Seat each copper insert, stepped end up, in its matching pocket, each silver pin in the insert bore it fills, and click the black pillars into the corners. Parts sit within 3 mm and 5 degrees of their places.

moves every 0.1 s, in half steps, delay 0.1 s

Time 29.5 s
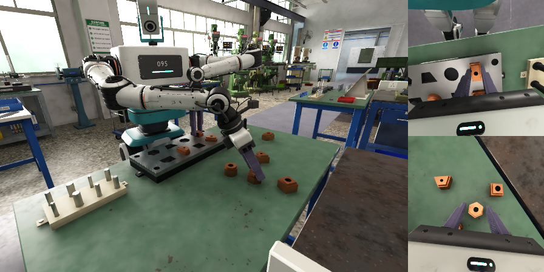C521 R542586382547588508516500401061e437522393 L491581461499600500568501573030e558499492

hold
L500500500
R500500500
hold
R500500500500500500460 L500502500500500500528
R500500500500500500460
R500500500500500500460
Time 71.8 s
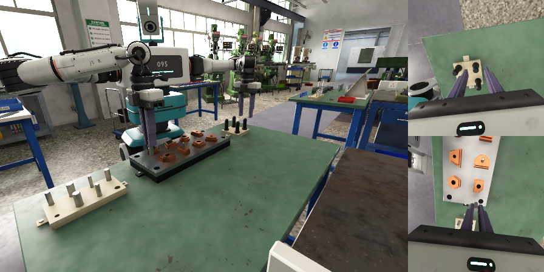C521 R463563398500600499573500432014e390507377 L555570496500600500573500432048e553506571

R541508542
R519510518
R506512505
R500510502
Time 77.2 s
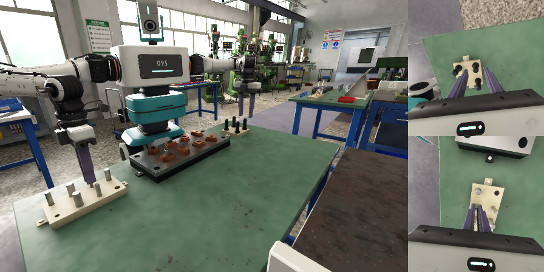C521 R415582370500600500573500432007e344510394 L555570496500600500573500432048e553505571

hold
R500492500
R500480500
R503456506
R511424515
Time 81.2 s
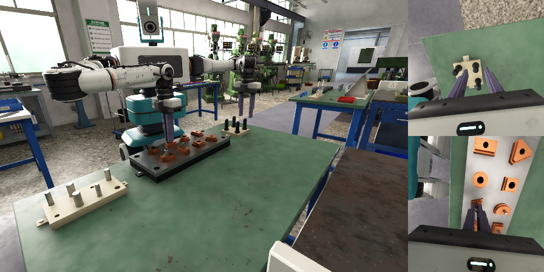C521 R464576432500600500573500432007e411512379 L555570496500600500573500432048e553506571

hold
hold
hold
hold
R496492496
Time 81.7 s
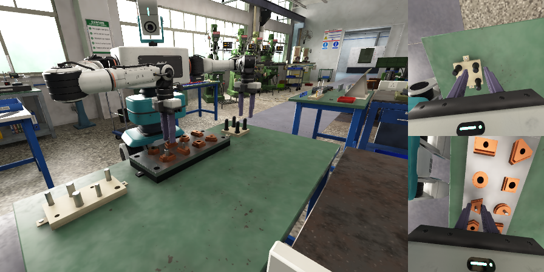C521 R464576432500600500573500432030e411513379 L555570496500600500573500432048e553506571

R489478485
R469476459
R444484427
R426494403
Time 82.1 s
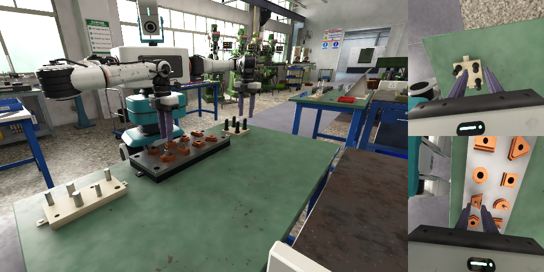C521 R457572422500600500573500432030e397510377 L555570496500600500573500432048e553506571

R419500391
R415500386
R414500384e366486537
R415502386
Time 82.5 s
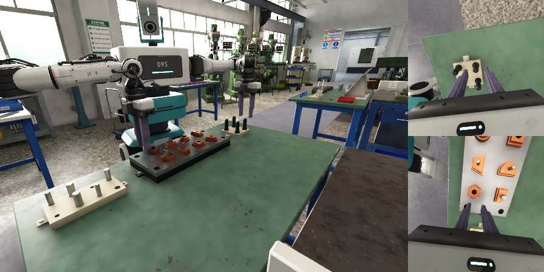C521 R440572401500600500573500432030e364509383 L555570496500600500573500432048e553506571

R421504395
R439510416
R464522449
R484532477
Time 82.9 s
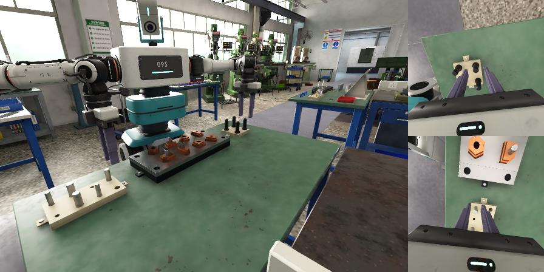C521 R424575380500600501573500432030e350509390 L555570496500600500573500432048e553506571

R495536492
R500532498
R500520500500500500500
R500510502
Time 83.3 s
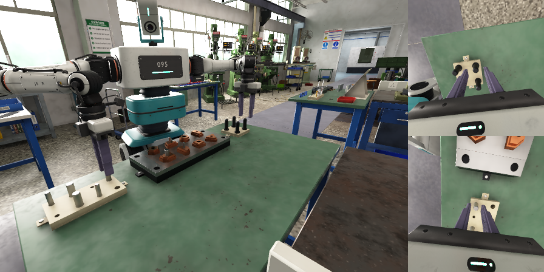C521 R424581379500600500573500432030e349510390 L555570496500600500573500432048e553506571

hold
hold
hold
R500500500500500500470
hold
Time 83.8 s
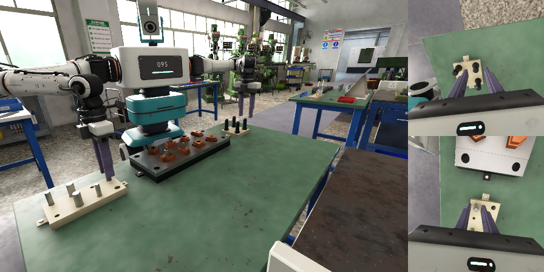C521 R423582379500600500573500432030e349510390 L555570496500600500573500432048e553506571

hold
hold
hold
hold
R500492500
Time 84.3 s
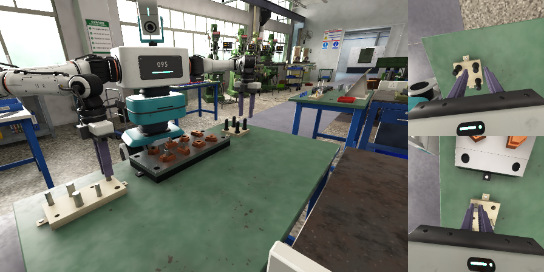C521 R423582379500600500573500432014e349510390 L555570496500600500573500432048e553506571

R500480500
R504456504
R511424515
R527418538e524476482
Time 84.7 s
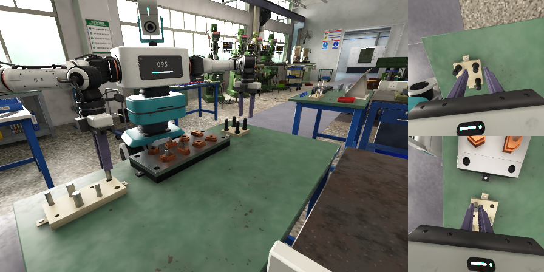C521 R425569381501600500573500432014e350508390 L555570496500600500573500432048e553506571

R548438568
R564466594
R573488605
R573498605
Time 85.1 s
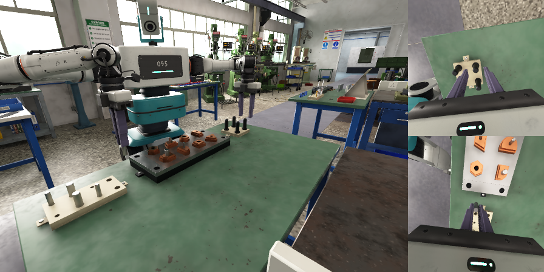C521 R438563399500600499573500432014e366505382 L555570496500600500573500432048e553506571

R570502600e613494472
R555504581e592492482
R534506549
R516510521
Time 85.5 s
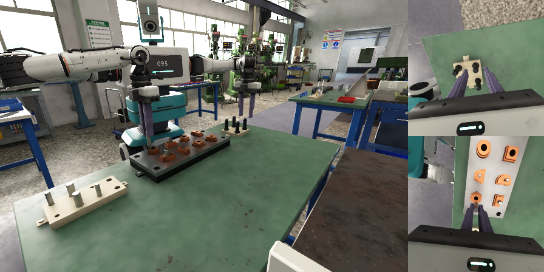C521 R450563416500600500573500432014e386504377 L555570496500600500573500432048e553505571

R505512506
R502510502
R500506500
hold
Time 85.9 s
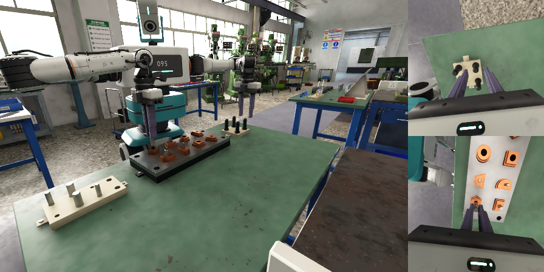C521 R451565417500600500573500432014e387505377 L555570496500600500573500432048e553505571

hold
R500500500
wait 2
R500506500
R500514500
R500518500
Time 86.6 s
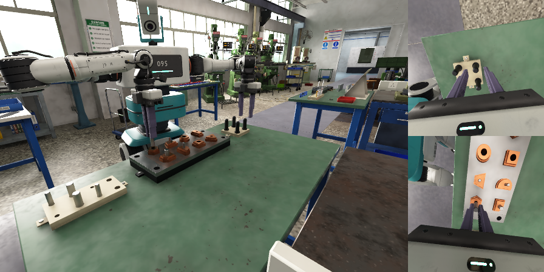C521 R451567417500600500573500432014e387506377 L555570496500600500573500432048e553505571

R500520502
R500524500
R500528500
R500526500
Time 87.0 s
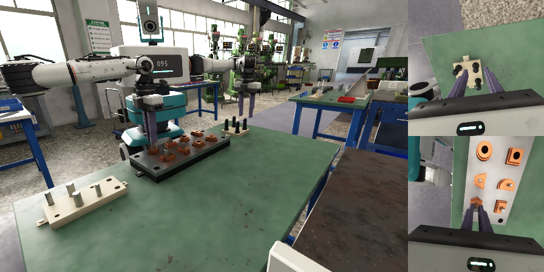C521 R451572417500600500573500432014e387509377 L555570496500600500573500432048e553505571

R500522500
R500514500
R500508500
hold
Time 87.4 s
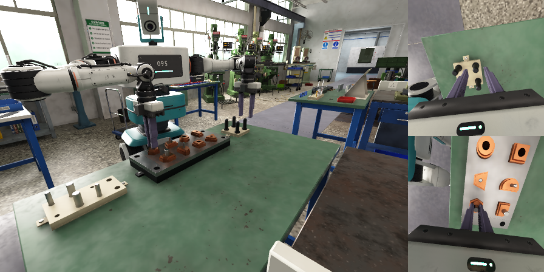C521 R451576417500600500573500432014e387511377 L555570496500600500573500432048e553505571

hold
R500502500500500500516
hold
hold
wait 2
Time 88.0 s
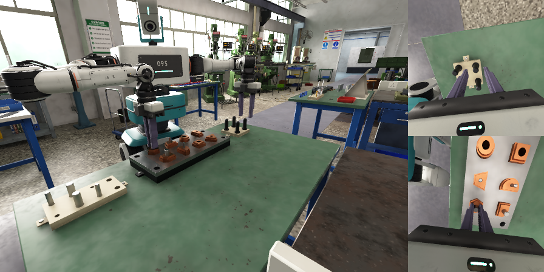C521 R451576417500600500573500432030e387511377 L555570496500600500573500432048e553505571

hold
R500496500
R500484500
R500468498
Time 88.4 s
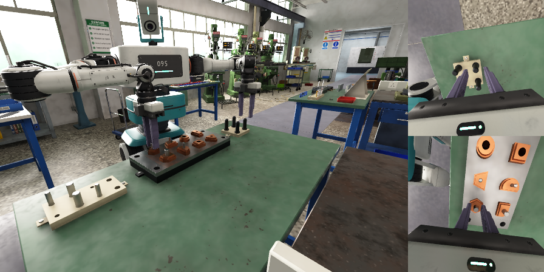C521 R451575417500600500573500432030e387511377 L555570496500600500573500432048e553505571

R495442490
R488424473
R475440440
R462468406
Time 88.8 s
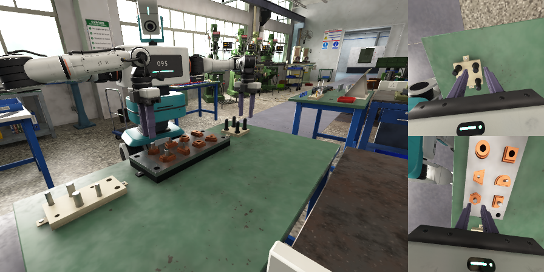C521 R447561407500600500573500432030e380505378 L555570496500600500573500432048e553505571

R452488383
R448498377
R449500375e431500526
R449504375e448496522
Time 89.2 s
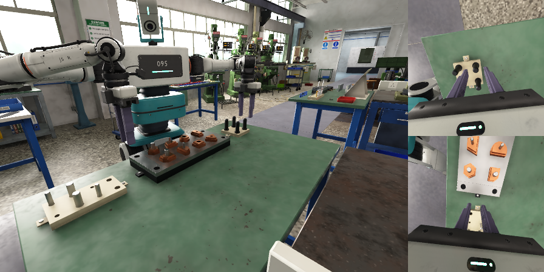C521 R436560384500600501573501432030e362505383 L555570496500600500573500432048e553506571

R452516379
R457534394
R470556427 L500500500
R484570458
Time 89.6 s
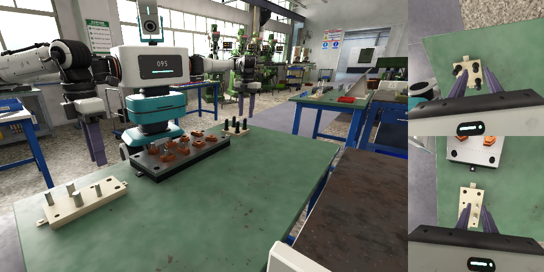C521 R426569361500600501573501432030e356507386 L555570496500600500573500432048e553505571

R493572483
R500566496
R502544500
R500524500
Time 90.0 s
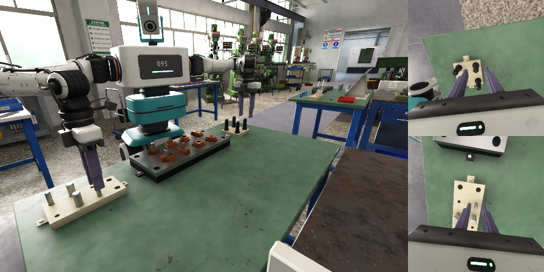C521 R426581359500600500573500432030e356511386 L555570496500600500573500432048e553505571

R500510500
hold
hold
R500500500500500500470
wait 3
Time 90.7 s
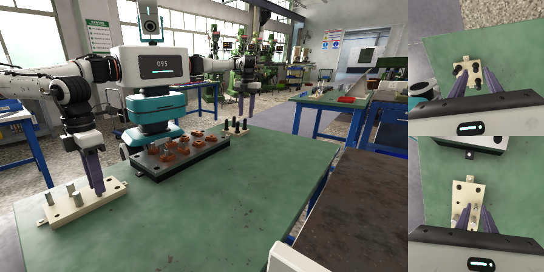C521 R426582359500600500573500432030e356511387 L555570496500600500573500432048e553505571

hold
hold
R500498500
R500488502
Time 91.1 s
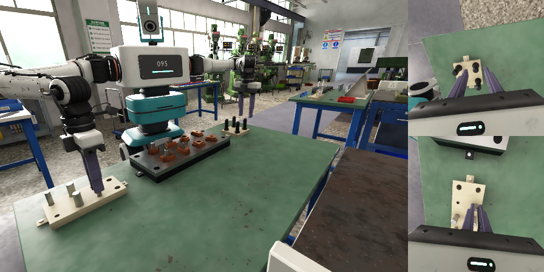C521 R426581360500600500573500432010e356511387 L555570496500600500573500432048e553505571

R502472502
R509438509
R520410520e513474491
R542410546e532472483
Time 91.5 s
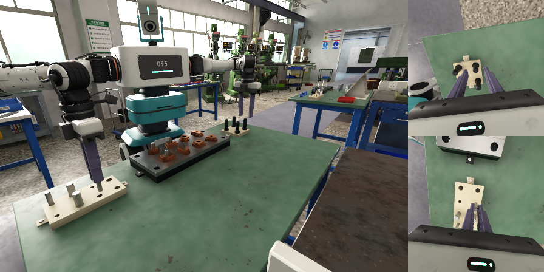C521 R429566363501600500573499432010e357508386 L555570496500600500573500432048e553506571

R566428572e554480477
R581460587e567484474
R588486594
R590498596
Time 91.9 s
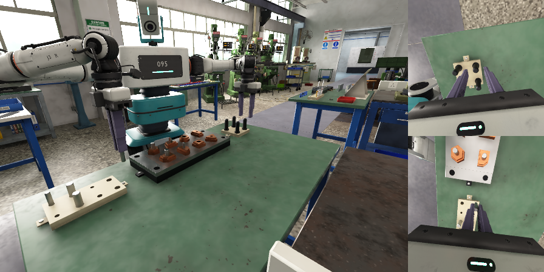C521 R445559380500600500573500432010e372504380 L555570496500600500573500432048e553506571

R590500596
R588500596
R588500594e611492498
R590500594e612488506
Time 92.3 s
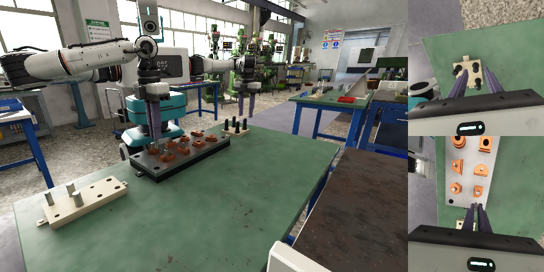C521 R468559403499600500573500432010e396503377 L555570496500600500573500432048e553506571

R590500596
R588502596
R588500596
R590498594
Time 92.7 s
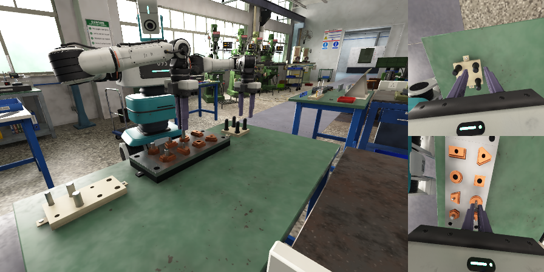C521 R486559422499600500573501432010e423501383 L555570496500600500573500432048e553505571

R588500594e607488561
R585502590
R575504579
R552510553
